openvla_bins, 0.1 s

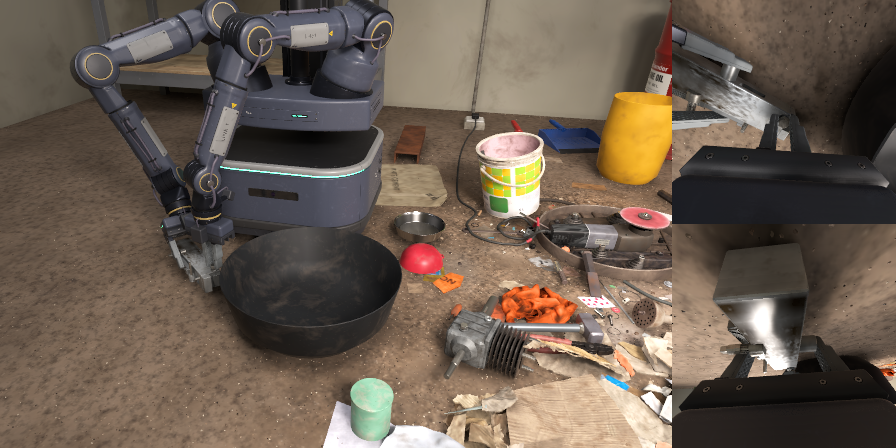R -357 90 1253, 37 92 -11, 81 -27 53, 81. L -297 93 1180, 0 88 47, 88 23 -42, 16. Camera 695, 1 -89 -46

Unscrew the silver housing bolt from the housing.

128 128 128 128 128 128 165 128 128 128 128 92 109 0
